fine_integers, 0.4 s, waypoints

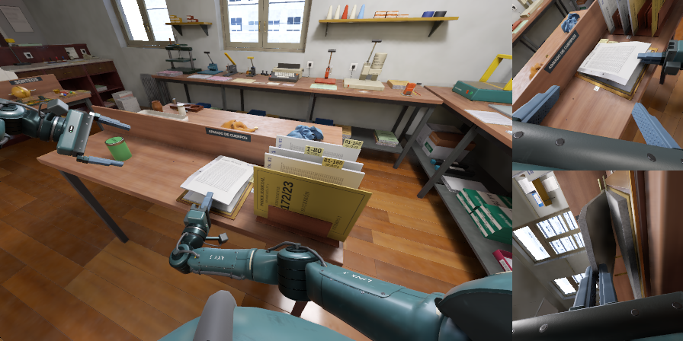R 565 72 52, 95 -30 10, 12 5 -99, 7. L 637 302 243, 31 -76 -58, -82 9 -56, 110. Base. Head -10 38. Camera 114 -15 506, 78 -14 -62, -17 -99 0
56477,7192,5249,-9225,13685,-14241,691,63677,30228,24312,14917,-21649,13303,11000,0,0,0,-1724,6648

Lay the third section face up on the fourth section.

56358,7406,4447,-9155,13642,-14282,0,63663,30216,24346,14916,-21650,13305,11000,-12,-1,0,-1716,6647
